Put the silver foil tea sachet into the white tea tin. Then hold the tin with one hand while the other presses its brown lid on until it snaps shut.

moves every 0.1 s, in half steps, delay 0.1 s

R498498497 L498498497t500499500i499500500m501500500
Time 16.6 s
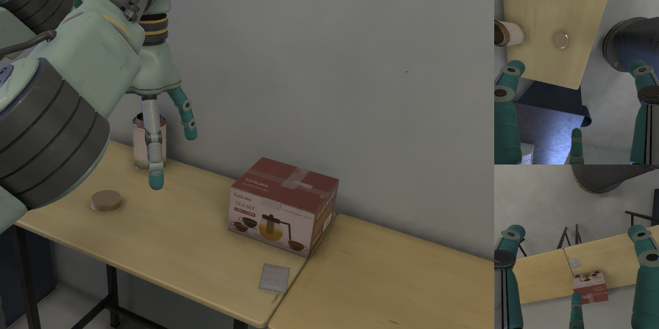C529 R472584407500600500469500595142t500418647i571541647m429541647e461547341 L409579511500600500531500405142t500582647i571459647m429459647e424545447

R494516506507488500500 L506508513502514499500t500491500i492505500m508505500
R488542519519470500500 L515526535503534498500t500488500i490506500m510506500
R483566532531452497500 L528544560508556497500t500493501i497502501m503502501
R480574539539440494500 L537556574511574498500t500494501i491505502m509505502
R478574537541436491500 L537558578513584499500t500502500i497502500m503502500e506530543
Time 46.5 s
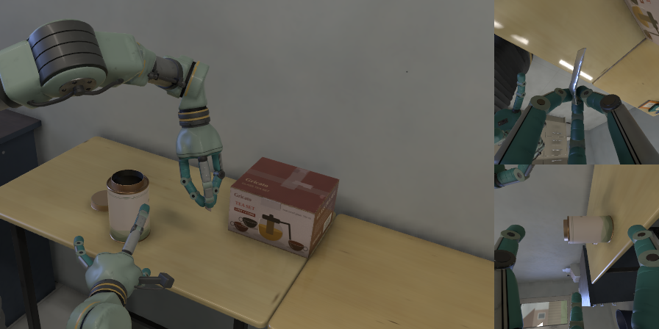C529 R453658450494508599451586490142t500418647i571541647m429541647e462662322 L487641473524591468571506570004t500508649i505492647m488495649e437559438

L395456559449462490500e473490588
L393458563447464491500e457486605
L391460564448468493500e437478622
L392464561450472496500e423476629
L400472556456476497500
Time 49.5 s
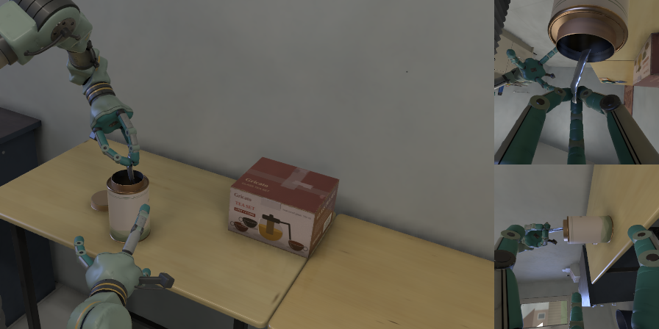C529 R453658450494508599451586490142t500418647i571541647m429541647e462663322 L448640497551557435538552576004t500507649i506491648m489494649e417562481

L489522509
hold
Li493509495
L498496497
hold
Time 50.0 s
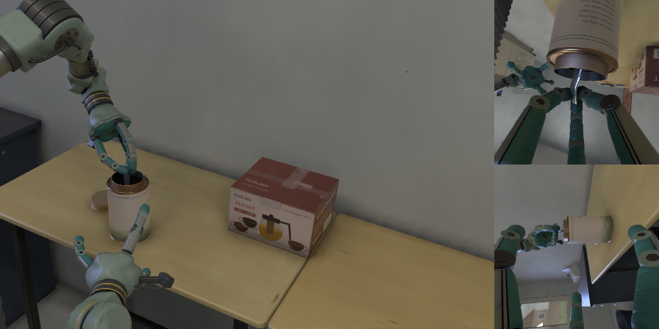C529 R453658450494508599451586490142t500418647i571541647m429541647e462663322 L446644499551557436537553576004t500507649i506491648m489494649e416564483

hold
hold
hold
Lt500492496i495508496m509505495
L499494498t500502497i502503498m502501497
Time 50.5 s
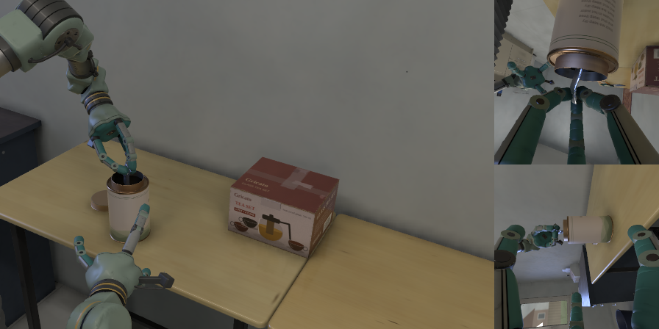C529 R453658450494508599451586490142t500418647i571541647m429541647e462663322 L446644499550558436537553576004t500507649i506492648m489494649e416564483

Lt500512499i510499499m495497498
Lt500514498i512498499m493495498
Li511496500m492495500
Lt500505499i505497500
Lm498499500
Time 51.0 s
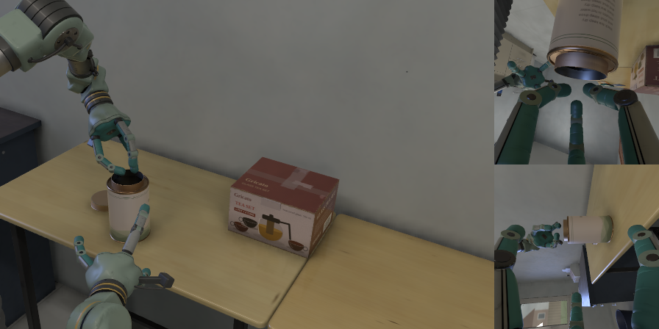C529 R453658450494508599451586490142t500418647i571541647m429541647e462663322 L446644499550558436537553576025t500521647i518490646m483490647e416564483

hold
L498494497
L498490497
L498480497
L499468498
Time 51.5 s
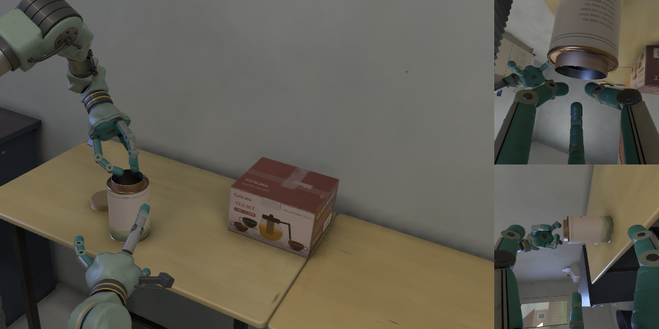C529 R453658450494508599451586490142t500418647i571541647m429541647e462663322 L446643499551558436537553576026t500521646i518489646m482489646e416563482

L499456498
L499448498
L498456497
L498472497
hold
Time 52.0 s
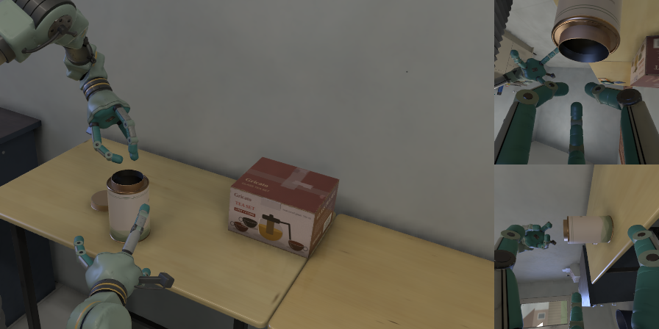C529 R453658450494508599451586490142t500418647i571541647m429541647e462663322 L446634499551558436537552577026t500521646i518489646m482489646e414557480

hold
R498498501501500494500 L497498502502500499500t500501500i501500500m499499500
R498498515503498467500e500498519 L482498521514504503500t500509500i509495500m491495500
R498498530504494436500e498500534 L464502544528510506500t500518500i516491500m484491500
R498498542504492412500e497500544 L448512568544516513500t500524500i521488500m479488500
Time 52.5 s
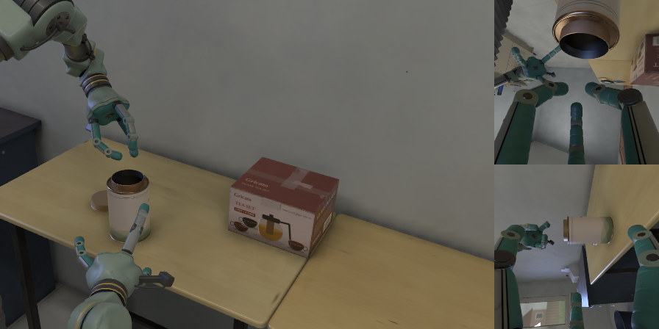C529 R453658451495508600460591490142t500418647i571541647m429541647e462663324 L444634501549561438538550578036t500527647i522487647m478487646e413557480

R498500542504492405500e497500544 L441526579553520516500t500526500i523487500m476487500
R497500540506492404500e498500542 L440540581559524519500t500519500i518490500m482490500
R498500534506492404500e497498540 L444548573559526522500
R498500534506492404500e496498538 L452560563557528523500
R498500534506492404500e496498538 L460574553556530526500
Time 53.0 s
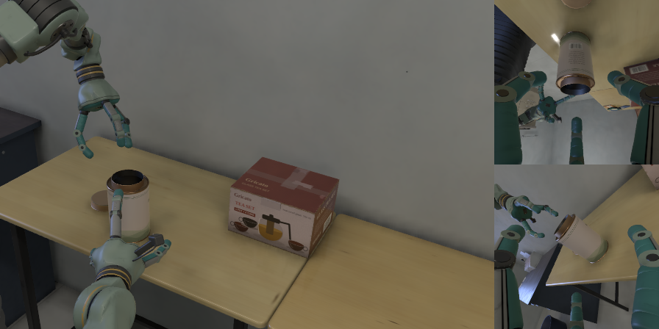C529 R452659461494509599531595494142t500418647i571541647m429541647e461663333 L431643519530587461547522585096t500557647i548472647m452472647e419561478

R498502534506492404500e496498538 L469590541553530528500
R498502534505492407500e495498536 L476600529551530529500
R498502534504492405500e493496538 L485600517543526527500
R497504537506492404500e492494540 L491592508535522523500
R497508540506492404500e493494542 L496578500521514515500
